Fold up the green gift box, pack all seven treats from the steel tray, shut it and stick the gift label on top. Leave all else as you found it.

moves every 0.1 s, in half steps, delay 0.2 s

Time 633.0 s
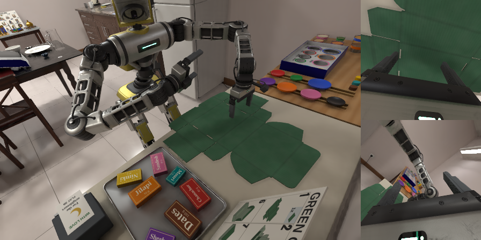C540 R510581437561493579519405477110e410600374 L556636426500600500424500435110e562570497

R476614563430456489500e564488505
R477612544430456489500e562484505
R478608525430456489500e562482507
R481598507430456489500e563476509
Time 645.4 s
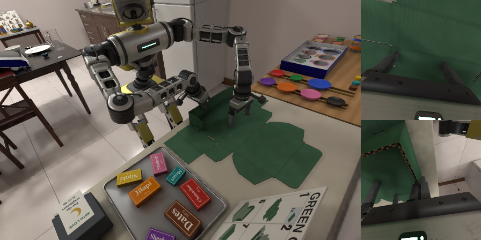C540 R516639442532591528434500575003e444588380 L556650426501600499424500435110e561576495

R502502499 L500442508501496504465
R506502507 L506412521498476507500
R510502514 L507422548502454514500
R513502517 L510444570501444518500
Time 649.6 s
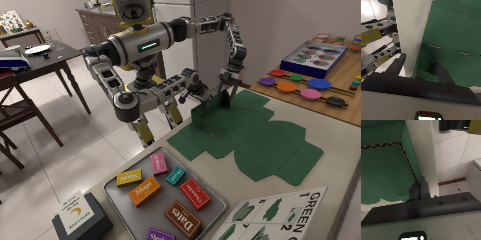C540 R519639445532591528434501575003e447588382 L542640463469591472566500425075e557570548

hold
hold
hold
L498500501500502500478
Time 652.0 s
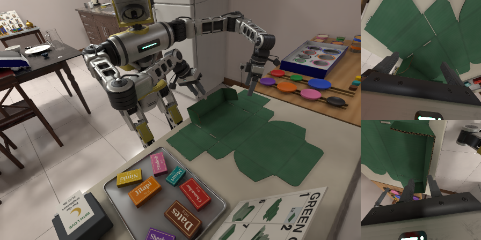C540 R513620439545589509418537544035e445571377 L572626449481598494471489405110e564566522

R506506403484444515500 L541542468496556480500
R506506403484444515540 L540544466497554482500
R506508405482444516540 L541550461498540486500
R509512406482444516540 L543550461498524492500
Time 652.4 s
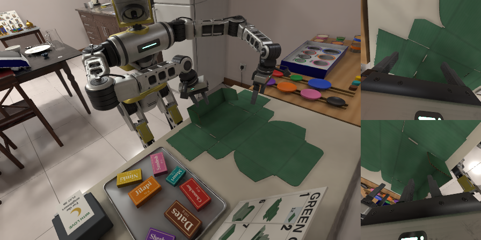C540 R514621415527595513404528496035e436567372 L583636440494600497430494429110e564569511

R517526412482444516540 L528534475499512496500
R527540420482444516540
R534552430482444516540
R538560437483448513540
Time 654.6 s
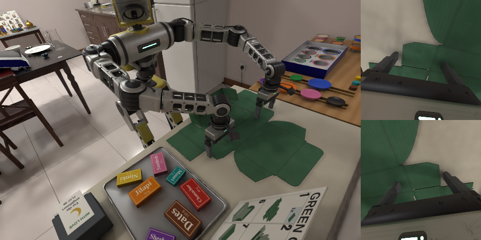C540 R527650383503600503424504435110e455579385 L587650435496600497424496435110e562576501

R514500513 L484500488
R509496508 L489496491e501490496
R508490506 L491490490e500490500
R507486509 L491488492e501494502
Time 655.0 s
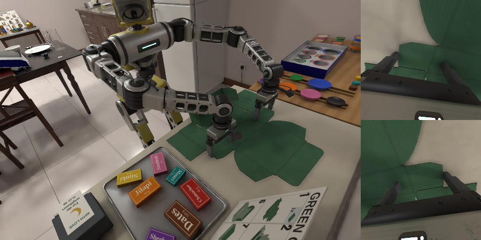C540 R529650385502600502424503435110e457579387 L586650434498600498424497435110e562576500

R507494509 L492496494
R504504505 L495504495
R498506501 L499506498
R495504497 L503504503
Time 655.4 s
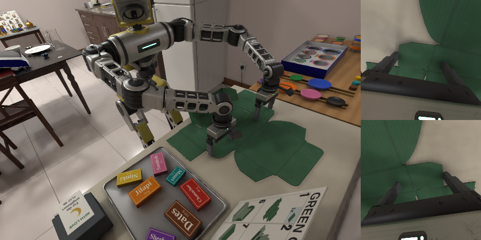C540 R529649385502600502424503435110e457579387 L586649434498600498424497435110e562575500

R495504495 L505504505
R498506499 L503506503
R505506505 L495506495
R511504509 L489506491
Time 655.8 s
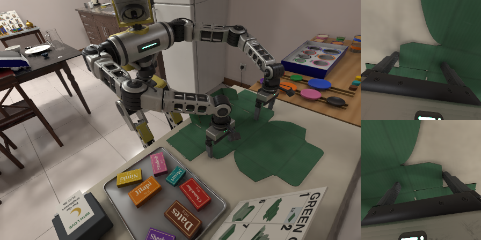C540 R528650384503600503424504435110e456579386 L586650434497600497424496435110e562576500

R512500511 L487500491
R508494506 L490496493
R509486508 L490488493
R509480508 L491480490
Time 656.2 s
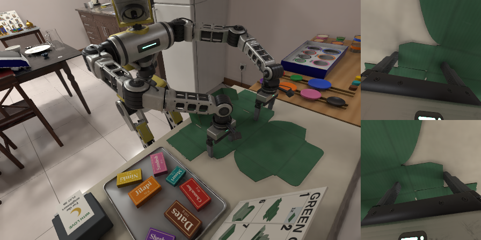C540 R529650385502600502424503435110e457579387 L586650434498600498424497435110e562575500

R509472510503500495500 L488472489
R512466513505500495500 L486466487495500505500
R515456516511500488500 L483458484489496512500
R520450519515500481500 L481452478485492519500
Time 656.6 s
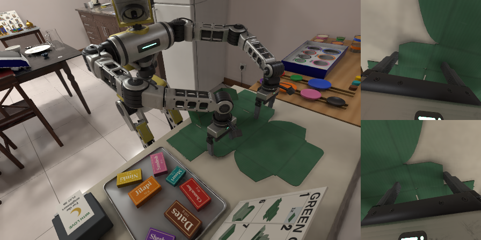C540 R529645385503600502424504435110e457576386 L585645434498600498424497435110e563573501

R526452526519500478500 L477450469482486524500
R534454532522498475500 L470454461481482528500
R541462534522500475500 L468462459482480530500
R541468534522500475474 L465470458482480530474
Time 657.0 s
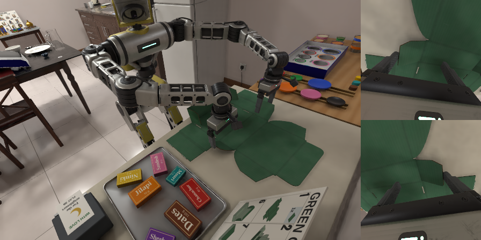C540 R533635389515598513425520437110e453574382 L582635429485598487432480430110e563571502

R536482531523500473500 L469484465482484530500
R528496525523500473465 L472496475481490528460
R523516521514500484500 L472516483488494518473
R521534517505500495473 L474534489495498505465
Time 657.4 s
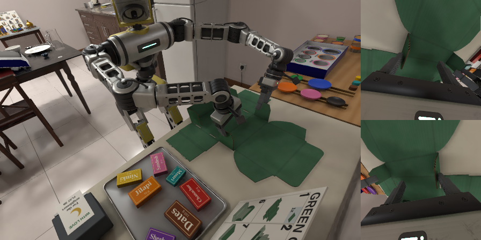C540 R541629396534590529432545442070e450578381 L575630421466589471448456426070e563575502

R516548512 L479548493
R509554508 L487554498500500500500
R505552505 L491550496
R505542505 L495540495
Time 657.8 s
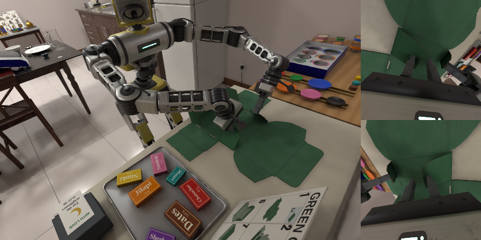C540 R545637399538586533434550444030e453584384 L570638419462586467452451427030e562580502

R502526501 L499526498
R500508500 L500508500
R497468497 L505468503
R489430491 L512430507
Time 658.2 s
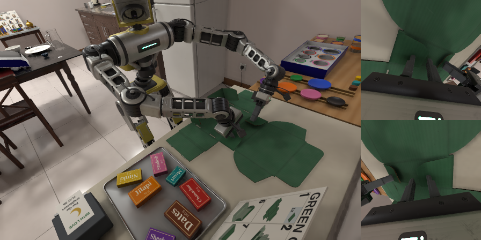C540 R546645400538586533434550444030e454587386 L569645418462586467452451427030e561582501

R467416472497500503500 L533416528503500497500e510456522
R443424454494500508500 L552424552507500494500e512452528
R425448457491500511500 L551450571509506489500
R412474469488500516500 L540476582512510482500
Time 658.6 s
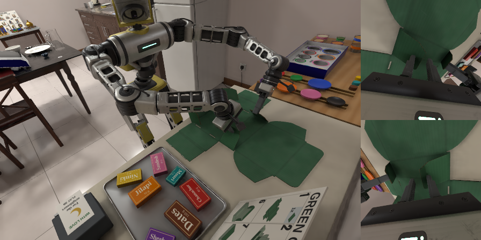C540 R541630395537588531433548443030e447578379 L574631423464588469451453426030e563574506

R408490476487500518500 L533490588511512480500
R408500483485500519540 L532498589512514482540
R410516490485500519540 L523514589513512482540
R413530500487500518540 L512528586513512480540
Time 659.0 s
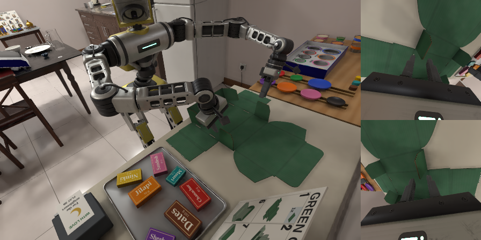C540 R522625389527594522428534439030e434573371 L583625441474594478440466427031e564569518

R418544511487500518540 L501544583513512480539
R422554518485500519539e473502493 L495554578513512482500
R427558521485498519500e480502495 L492558575513512482500
R433554519486500516500 L491554569512512482500
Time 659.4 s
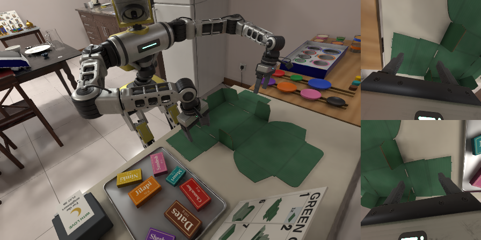C540 R503632389513598511425517436110e425572368 L585633460487599489430483431110e562570532

R458534512493500510500 L494532543507508490500
L498510513
hold
hold
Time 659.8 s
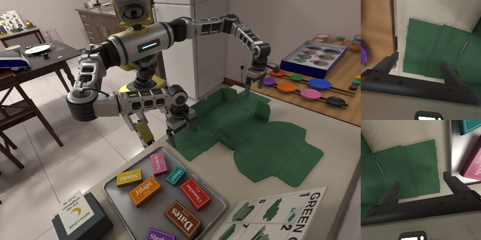C540 R491642393504600503424505435110e422573368 L584642472497600497424495435110e560571539

R502526499 L499526496
R502550499 L498550492
R501544502 L498544492
R502524501500502500500 L499524496
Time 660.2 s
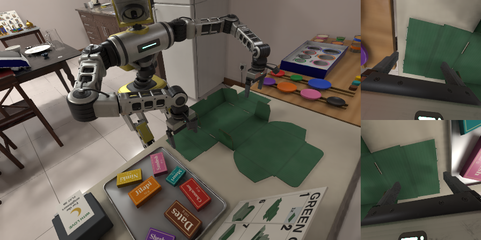C540 R492646393504600503424505435110e423576368 L583646471496600497424495435110e561572537

R509510508 L491510492
R515504515500500500500 L484504488
R516494514 L484496488
R508486506 L490488493
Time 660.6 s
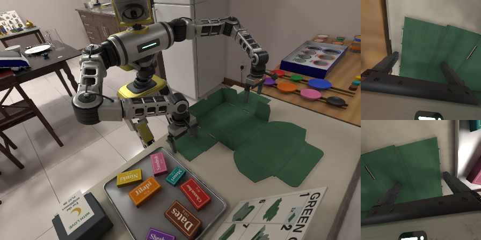C540 R492650393503600502423503436110e426578369 L583650470498600498424497435110e561573536

R509478508 L491478492
R509480508 L491480492
R506496507 L494498493
R503510503 L495512495
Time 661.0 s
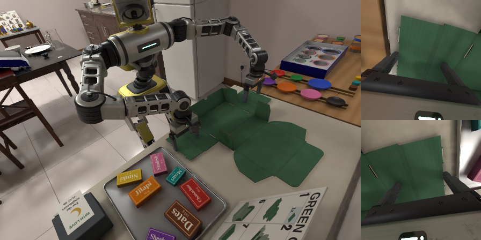C540 R493647394502600502423503436110e426576369 L582647469498600498424497435110e561573536

R498512499 L500514500
R495508495 L505508505
R495508495 L505508505
R498510499 L502510501500500500500
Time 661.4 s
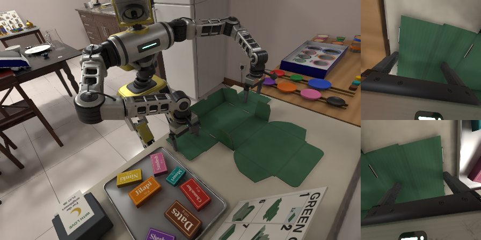C540 R493649394503600503424504436110e424577369 L582649469497600497424496435110e561573536

R505508505 L495506495
R513502509 L489504491e502496493
R513488511 L487490489e501492498
R509470508 L489472491e501488502
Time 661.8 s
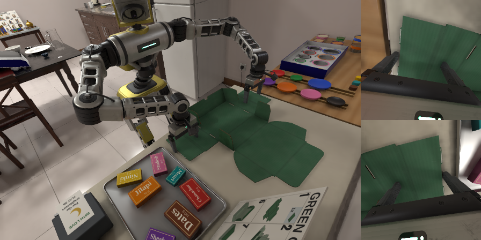C540 R493650393503600502423503436110e426578369 L582650469498600498424497435110e561573535

R512452511 L487454489
R517444516 L482446487
R523436521 L476438480
R528432525 L472430475
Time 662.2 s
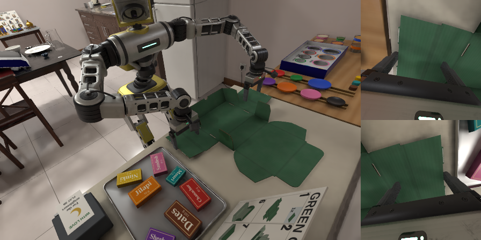C540 R494641395502600502423503436110e426574369 L581641468498600498424497435110e561570536

R535430529506500492500 L466430470494500508500
R540432532511500487500 L463432465489498513500
R546436539512500484500 L456436456488492516500
R552440545514500484500 L450440448487488518500
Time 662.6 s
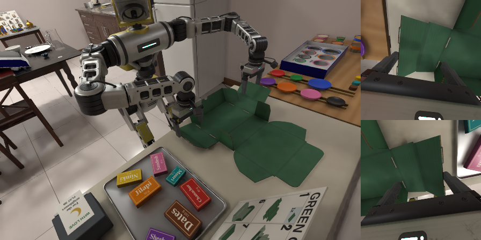C540 R500628400506600504423507436110e431568370 L575628464495600496425493435110e561567536

R555448549516498483500 L447450446487486518500
R555458547515500481480 L450460448487486518480
R549472540513500482500 L456472454487486520500
R543486535512500484465e518502505 L460484462489488520469e503498489
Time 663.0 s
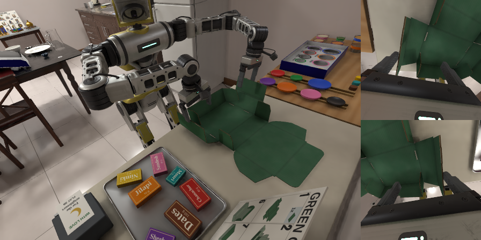C540 R511616409517597515426523437110e436566372 L565616453483597485433478429110e562565531

R543498534510500491500 L459498466493492512500e502496487
R535500529503500497500 L463500473499498502500
R495482497493500506500 L502482508504506493500
R462466469489500512460 L541466536508508485500
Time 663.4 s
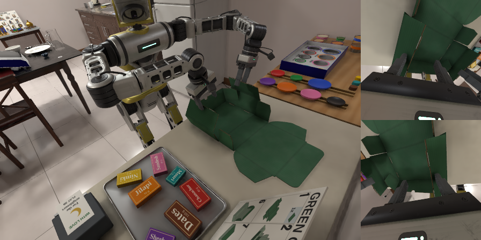C540 R521613417526594522428534439070e442566375 L555613444474594478441467426071e563565528

R490480501492500509460 L552476516511482488500
R536508546497500503467 L550498479513452494540
R557536563 L548512463512440499500
R552552560 L545512462512438499500
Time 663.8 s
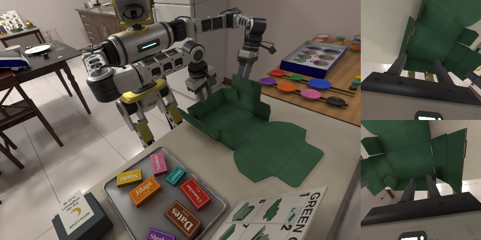C540 R521610419520597516426526438029e446562377 L564609446484597484450478416085e563563526

R539570549 L543510463512438499500
R532582539 L543510463512438497500
R529588535 L543514461512438497500e499486444
R526582532 L540518464512438497500e497492445
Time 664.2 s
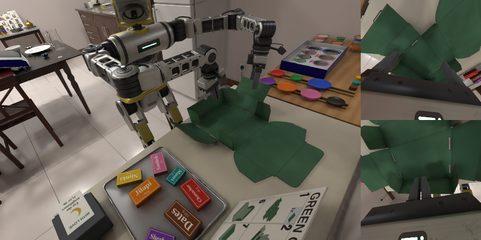C540 R530622430520597516426526438005e457569386 L573611438491599487489486402110e564562515

R516550518 L532530472512438497500e496506451
R504516507 L520546482512438499500e496514457
L510554491512438497500e496512470
L503554497512444497500
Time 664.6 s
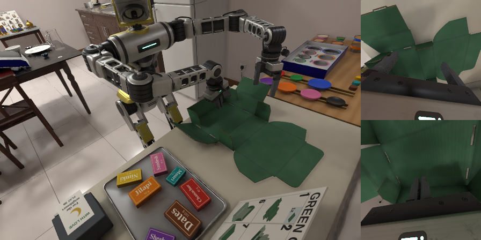C540 R535636435520597516426526438005e461575390 L581617431498600494536495407110e563562503

L502532499506466498500
L500510500502488499500
hold
hold
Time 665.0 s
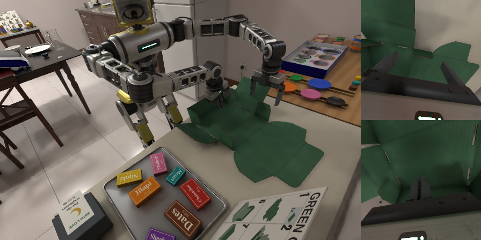C540 R534636435520597516426526438005e461576390 L582626430500600500565500424110e563564500

hold
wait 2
L498498501
hold
hold
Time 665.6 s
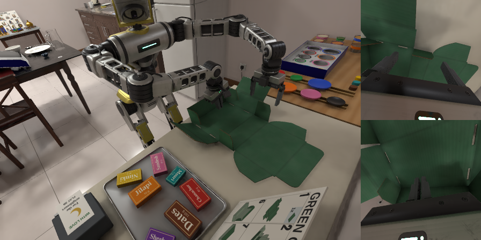C540 R534636435520597516426526438005e461576390 L581626431500600500565500424110e563564500

hold
R502544499 L500518500
R502584501 L499536502
R502572501 L499544502
R502540501 L498540501
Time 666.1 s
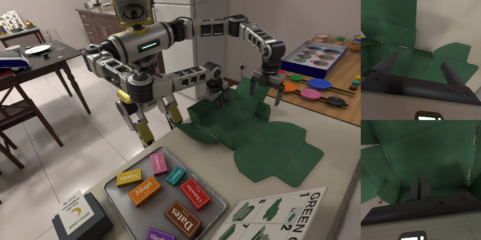C540 R535645435520597516426526438005e461580392 L581629431500600500565500424110e563566500

R500528500500500500500 L498540501
R500530500 L497538503
R498530501 L494522508
L489500513501500502500
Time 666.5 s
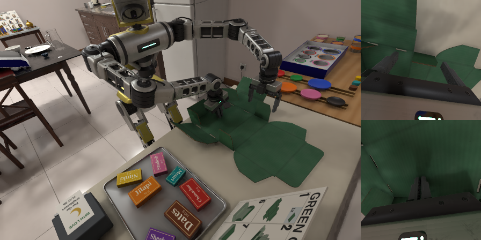C540 R535649435521596516426526438005e461583393 L581637431500600500565500424110e563570500

R498530501 L488482518503500503500
L485472521505500505500
L479468527508500506500
L473468535509500508500
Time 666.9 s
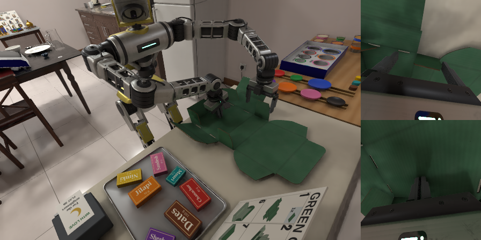C540 R535649435521596516426526438005e461583392 L578635434500600501565501424110e563568503

L468474540509500508500
L465482545509500508500
L463492546
L463502546
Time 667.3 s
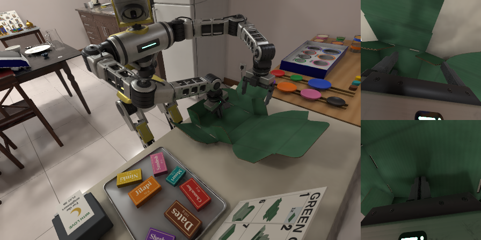C540 R535649435521596516426526438005e461583393 L571627442496600504565506424110e564565511

L465512543500500500500
L470520540497500497500
L481524528497500497500
L490528517498500499500
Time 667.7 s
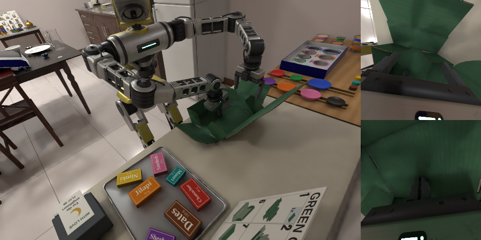C540 R535649435521596516426526438005e461583393 L565627450498600502565503424110e564565521

L495534512500500500500
L495544510502500501491
L495548510503500503500
R499524498 L496546509503500503472
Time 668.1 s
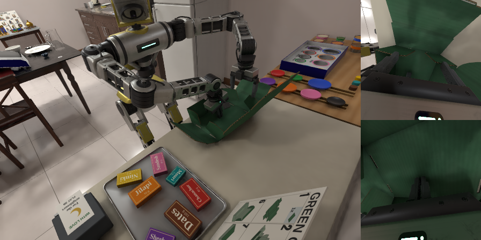C540 R535649435521596516426527438004e461583393 L563628452501600499565498424106e564566524

R496486493
R492442486 L500534506502500501471
R491408482
R489396482
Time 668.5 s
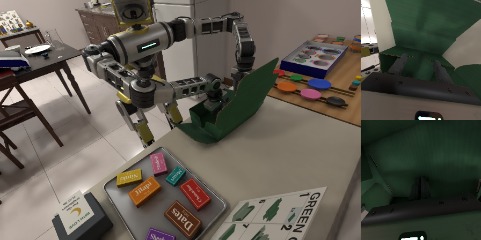C540 R534646434520597516426526438005e460580390 L563631452501600499565499424054e564567524

R486400479
R480406473
R463424458
R447446446501500502535
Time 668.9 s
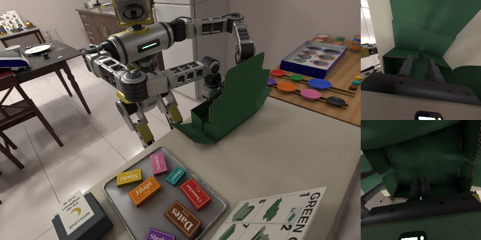C540 R531624430520597516426526438005e456568384 L563632452501600499565498424039e564567524

R436472435
R428494431
R426504430
R426508430
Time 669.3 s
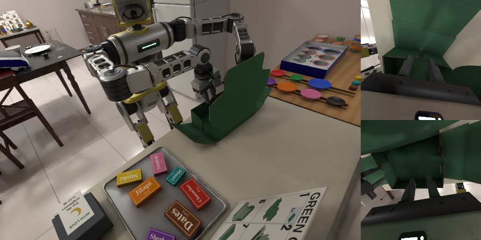C540 R518614417520597516426526438040e441565374 L563632452501600499565498424039e564567524

R426508430
R426506430e406502475
R426506430e406500483
R426510432e408504491
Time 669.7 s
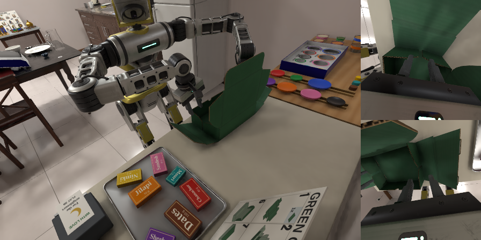C540 R501615402520597517426526438040e420566367 L563632452501600499565498424039e564567524

R429526435e414514497
R438538443e428512502
R462528467e455508502 Le499498496
R489510491500500500500
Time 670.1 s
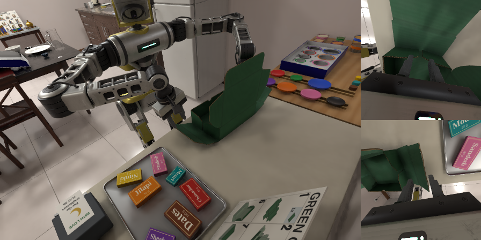C540 R485618387520597517426526438040e401568366 L563632452501600499565498424039e564567524

hold
hold
hold
R502500499
